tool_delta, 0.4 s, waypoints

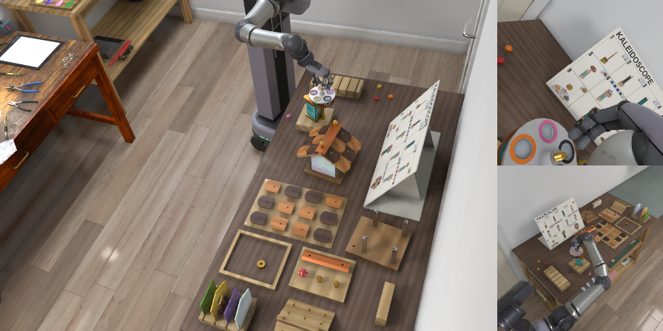R 98 1318 1441, 0 100 -5, 91 -2 -42, 28, tips 13 19 104, 20 60 105, 5 59 105, -8 33 55. Base. Camera 1527, -10 77 63, 99 13 0

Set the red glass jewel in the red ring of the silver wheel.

R533528500502501519501t500500500i500500500m500500500r500500500 B500500500
